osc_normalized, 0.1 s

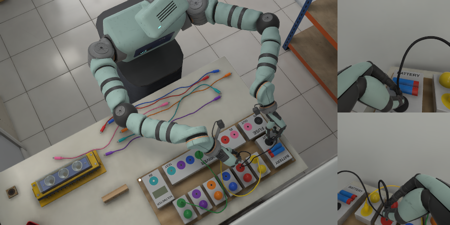R 767 15 988, 0 63 -78, 100 0 0, 2, tips 12 28 105, 14 48 106, 6 37 56. L 764 190 913, 40 -46 -79, -76 -65 -1, 2, tips 11 -29 104, 13 -49 106, 6 -38 55. Base. Camera 944 -352 2180, -34 18 -92, 50 87 -1

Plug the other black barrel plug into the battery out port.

[0.000, 0.000, 0.000, 0.000, 0.000, 0.000, 1.00, 0.000, 0.000, 0.000, 0.000, 0.000, 0.000, 0.000, 0.000, 0.000, -0.001, 0.000, -0.007, 0.000, 0.000, 0.000, 1.00, 0.000, 0.000, 0.000, 0.000, 0.000, 0.000, 0.000, 0.000, 0.000, 0.000, 0.000, 0.000]
